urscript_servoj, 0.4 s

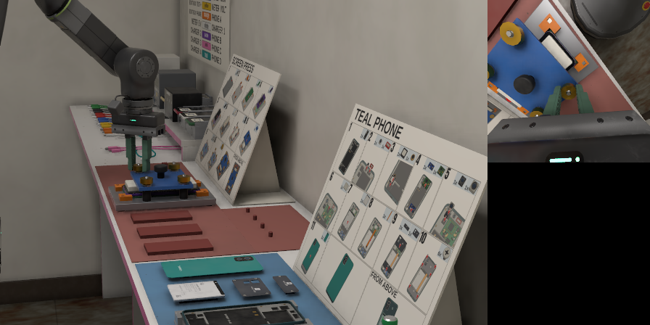R joints -22 31 100 0 49 149, 476 96 67, 0 0 -100, -80 60 0, 25. Torso joints 354. Base. Camera 207 -1673 498, 27 93 -23, 96 -28 1
servoj([-0.3794, 0.5484, 1.7388, -0.0023, 0.8515, 2.5953])
rq_move(197)
set_torso([0.354])
set_base([0.000, 0.000, 0.0000])

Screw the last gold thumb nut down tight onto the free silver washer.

servoj([-0.3788, 0.5489, 1.7411, -0.0034, 0.8507, 2.9098])
rq_move(174)
set_base([0.000, 0.000, 0.0001])
